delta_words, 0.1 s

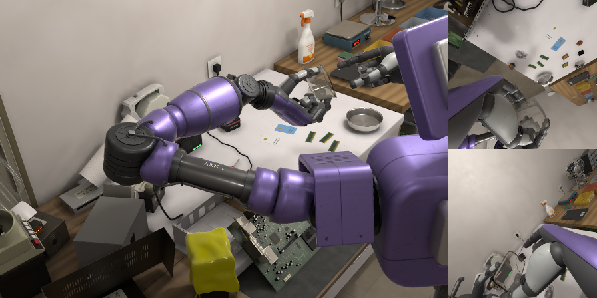R 379 845 1597, -96 28 -8, -4 12 99, 109, tips 26 -10 218, 26 174 219, 11 76 130, -17 70 116, -37 68 105. L 275 880 1576, 79 -18 59, -29 -95 10, 76, tips 27 -27 218, 42 -128 219, 11 -130 220, -17 -74 98, -39 -73 89. Camera 1236, -3 58 81, 100 5 0

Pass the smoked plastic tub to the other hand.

R left 8 down 2 tipaway 0 close 1t499501499i500498500m500500500r499500500l500500500 L right 0 close 15t500491499i500504499m500506499r500500499l501501500
